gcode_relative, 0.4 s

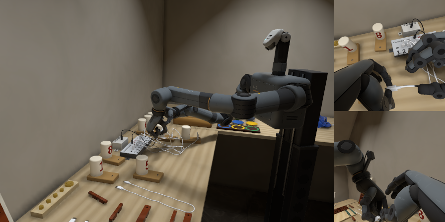R 630 -51 228, 33 87 -36, 82 -8 56, 34, tips 17 21 124, 26 72 125, 6 72 124, -13 40 67. L 643 12 168, -55 -20 -81, -84 15 53, 0, tips 17 -36 107, 25 -54 109, 6 -45 63, -14 -43 57. Base. Camera 826 1158 607, -17 -95 -26, -99 17 3

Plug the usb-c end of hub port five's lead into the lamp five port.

T1 G91 G1 X5.6 Y14.7 Z-26.5 A0.0 B0.0 C0.0 S34.0
T2 G91 G1 X3.0 Y-7.2 Z4.7 A-0.6 B0.7 C-0.2 S0.4
